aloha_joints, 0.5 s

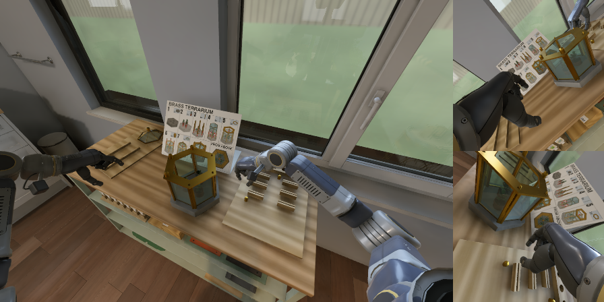R joints 43 58 -73 90 58 -67 -3, 546 -118 112, 0 0 -100, 76 65 0, 15, tips 15 25 124, 15 68 125, 7 43 74, -10 40 66, -21 39 60. L joints 64 56 -43 72 87 -82 -54, 552 366 202, 24 -24 -94, -67 66 -34, 51, tips 15 -2 124, 15 -92 125, 6 -44 74, -10 -40 66, -21 -39 60. Torso joints 580. Base. Camera 118 -7 650, 75 -7 -66, -9 -100 0
[1.109, 0.984, -0.759, 1.263, 1.527, -1.438, -0.950, 0.53, 0.015, -0.002, 0.124, 0.015, -0.092, 0.125, 0.006, -0.044, 0.074, -0.010, -0.040, 0.066, -0.021, -0.039, 0.060, 0.750, 1.004, -1.276, 1.576, 1.012, -1.170, -0.046, 0.16, 0.015, 0.025, 0.124, 0.015, 0.068, 0.125, 0.007, 0.043, 0.074, -0.010, 0.040, 0.066, -0.021, 0.039, 0.060, 0.580, 0.000, 0.000, 0.000]

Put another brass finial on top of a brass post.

[1.108, 0.985, -0.759, 1.263, 1.526, -1.437, -0.950, 0.53, 0.015, -0.002, 0.124, 0.015, -0.092, 0.125, 0.006, -0.044, 0.074, -0.010, -0.040, 0.066, -0.021, -0.039, 0.060, 0.872, 0.875, -1.396, 1.617, 0.930, -1.092, -0.096, 0.16, 0.015, 0.025, 0.124, 0.015, 0.068, 0.125, 0.006, 0.043, 0.074, -0.010, 0.040, 0.066, -0.021, 0.039, 0.060, 0.580, 0.000, 0.000, 0.000]
